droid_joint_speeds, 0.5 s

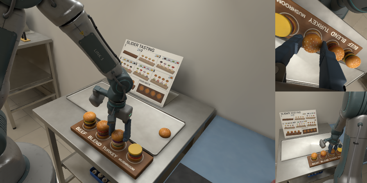R joints 57 19 127 8 38 -42, 265 -319 82, 3 10 -99, 35 93 11, 53. Torso joints 205. Base. Camera -321 -434 648, 85 4 -52, 8 -99 6

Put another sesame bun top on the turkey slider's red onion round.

[0.00, 0.00, 0.02, 0.01, -0.02, -0.01, 0.24, 0.000, 0.000, 0.000, 0.000]
